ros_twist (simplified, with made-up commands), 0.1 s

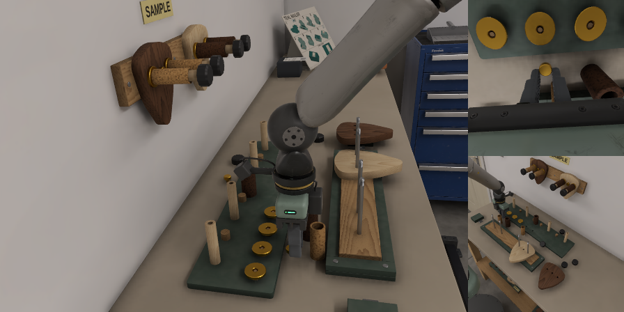R 507 201 36, 0 0 -100, 1 -100 0, 17. Base. Camera 430 763 482, 27 -87 -42, -96 -26 -9

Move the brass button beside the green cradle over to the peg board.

twist: {linear: {x: 0.000, y: 0.000, z: 0.000}, angular: {x: 0.00, y: 0.00, z: 0.00}}
gripper: {position: 0.000}
cmd_vel: {linear: {x: 0.000, y: 0.000}, angular: {z: 0.00}}
